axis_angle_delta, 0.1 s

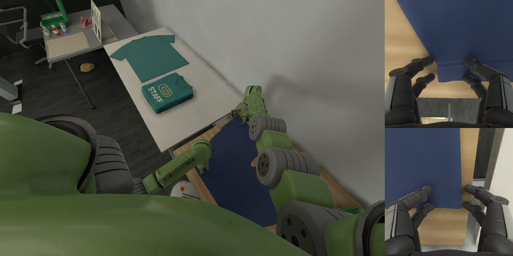R 663 -172 17, 0 0 -100, 67 74 0, 55, tips 18 -36 146, 18 36 147, -18 36 147, -18 -36 147. L 278 24 18, 0 0 -100, -67 -74 0, 56, tips 18 36 147, 18 -36 147, -18 -36 147, -18 36 147. Base. Camera 97 17 787, 46 12 -88, 26 -97 0

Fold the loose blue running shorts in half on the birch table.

right position: 0.0 0.1 -0.3; rotation: 0.82 -0.49 -0.31 0.1; gripper: 5.6; thumb: 0.0 0.0 0.0; index: 0.0 0.0 0.0; middle: 0.0 0.0 0.0; ring: 0.0 0.0 0.0
left position: 0.0 0.1 -0.3; gripper: 5.6; thumb: 0.0 -0.1 -0.1; index: 0.0 0.0 0.0; middle: 0.0 0.0 0.0; ring: 0.0 0.0 0.0
base: 0.0 0.0 0.0
